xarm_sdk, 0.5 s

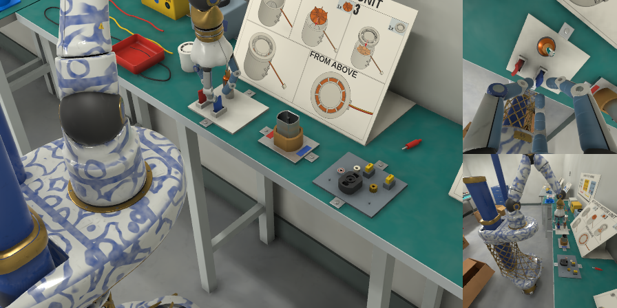R 419 89 72, 1 0 -100, 0 -100 0, 25, tips 0 -21 147, 18 10 147, -18 10 147. Base. Camera -404 -877 1031, 49 55 -67, 71 -70 -7
arm.set_servo_cartesian([419.2, 88.7, 71.6, -179.9, -0.8, -0.2])
arm.set_gripper_position(152)
arm.move_thumb(0.0, -20.6, 146.8)
arm.move_index(18.2, 10.2, 146.7)
arm.move_middle(-17.7, 10.5, 146.6)
base.move(0.0, 0.0, 0.0)

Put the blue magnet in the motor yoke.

arm.set_servo_cartesian([419.7, 86.3, 50.6, -179.9, -0.8, -0.2])
arm.set_gripper_position(153)
arm.move_index(18.5, 10.1, 147.0)
arm.move_middle(-17.9, 10.6, 146.8)
base.move(0.2, -0.1, 0.0)
